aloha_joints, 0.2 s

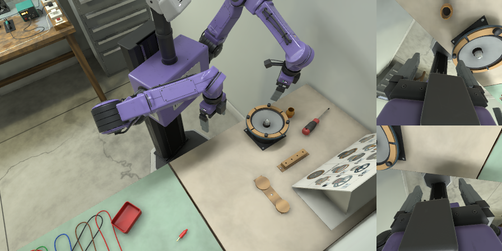R joints 150 35 65 118 -11 -100 99, 348 -88 190, 0 0 -100, 0 -100 0, 94. L joints 160 15 17 96 13 -99 66, 451 218 164, -24 2 -97, 28 -96 -9, 94. Torso joints 609. Base. Camera 743 -567 1000, -45 39 -80, 75 65 -10
[2.792, 0.261, 0.302, 1.684, 0.229, -1.730, 1.155, 1.00, 2.617, 0.617, 1.133, 2.060, -0.197, -1.746, 1.733, 1.00, 0.609, 0.000, 0.000, 0.000]

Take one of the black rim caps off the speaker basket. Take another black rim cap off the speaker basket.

[2.802, 0.392, 0.504, 1.744, 0.055, -1.700, 1.444, 1.00, 2.617, 0.616, 1.133, 2.060, -0.197, -1.746, 1.734, 1.00, 0.609, 0.000, 0.000, 0.001]
